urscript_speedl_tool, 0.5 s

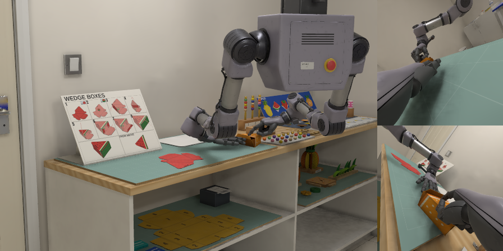R 346 462 2335, -41 91 1, -91 -41 2, 0, tips 33 78 95, 27 112 120, 5 40 64, -11 37 59, -27 36 54. L 174 521 2243, 36 92 14, -87 38 -31, 33, tips 56 -104 74, 30 -143 97, 5 -161 91, -20 -145 97, -44 -122 85. Base. Camera 1297, 0 17 99, 100 0 0

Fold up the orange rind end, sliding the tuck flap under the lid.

speedl(in_tool([0.000, 0.000, 0.000, 0.00, 0.00, 0.00]), a=5) # right
rq_move(255) # right
set_thumb([0.000, 0.000, 0.000]) # right
set_index([0.000, -0.005, 0.001]) # right
set_middle([0.000, 0.000, 0.000]) # right
set_ring([0.000, 0.000, 0.000]) # right
set_little([0.000, 0.000, 0.000]) # right
speedl(in_tool([0.002, 0.009, 0.008, 0.00, 0.00, 0.00]), a=5) # left
rq_move(176) # left
set_thumb([0.000, 0.000, 0.000]) # left
set_index([0.000, 0.000, 0.000]) # left
set_middle([0.000, 0.011, 0.012]) # left
set_ring([0.000, 0.000, 0.000]) # left
set_little([0.000, 0.000, 0.000]) # left
set_base([0.000, 0.000, 0.000])
